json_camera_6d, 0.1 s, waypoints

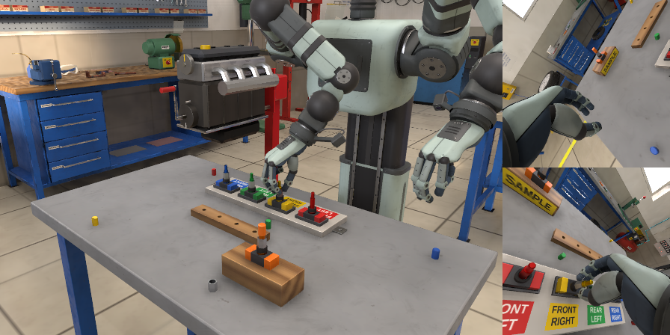R 66 48 905, 0 94 33, -96 10 -28, 8, tips 6 29 103, 21 47 104, 5 53 105, -9 37 47. L 289 39 654, 1 94 34, 84 -19 51, 22, tips 12 -22 105, 20 -56 105, 5 -56 105, -9 -34 55. Base. Camera 411, 0 -94 -34
{"right": {"position": [0.066, 0.048, 0.905], "rotation": [0.295, 0.316, -0.902, -0.955, 0.102, -0.277], "gripper": 0.008, "thumb": [0.006, 0.029, 0.103], "index": [0.021, 0.047, 0.104], "middle": [0.005, 0.053, 0.105], "ring": [-0.009, 0.037, 0.047]}, "left": {"position": [0.289, 0.039, 0.654], "rotation": [-0.542, -0.287, 0.790, 0.840, -0.192, 0.507], "gripper": 0.022, "thumb": [0.012, -0.022, 0.105], "index": [0.020, -0.056, 0.105], "middle": [0.005, -0.056, 0.105], "ring": [-0.009, -0.034, 0.055]}, "base": [0.000, 0.000, 0.000]}

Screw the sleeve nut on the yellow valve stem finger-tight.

{"right": {"position": [0.066, 0.047, 0.905], "rotation": [0.294, 0.316, -0.902, -0.956, 0.102, -0.276], "gripper": 0.024, "thumb": [0.012, 0.022, 0.104], "index": [0.020, 0.056, 0.105], "middle": [0.005, 0.059, 0.105], "ring": [-0.009, 0.034, 0.052]}, "left": {"position": [0.290, 0.039, 0.654], "rotation": [-0.542, -0.285, 0.790, 0.840, -0.192, 0.507], "gripper": 0.021, "thumb": [0.013, -0.022, 0.104], "index": [0.020, -0.056, 0.105], "middle": [0.005, -0.055, 0.105], "ring": [-0.009, -0.034, 0.055]}, "base": [0.001, 0.001, 0.001]}
